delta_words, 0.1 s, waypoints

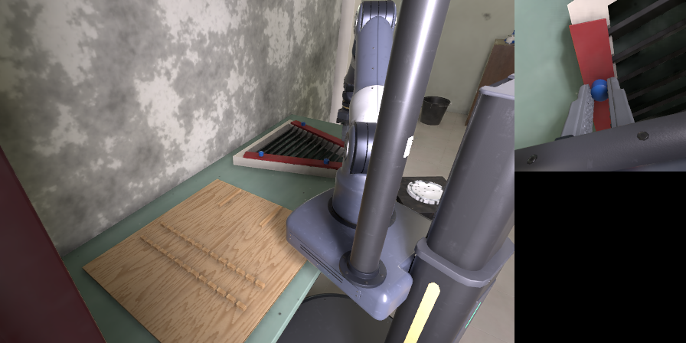R 354 535 1114, 0 100 0, -73 -1 -68, 19. Base. Camera 615, -1 53 85, 100 3 0

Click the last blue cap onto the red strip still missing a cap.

R down 12 cw 1 close 19 B500501500
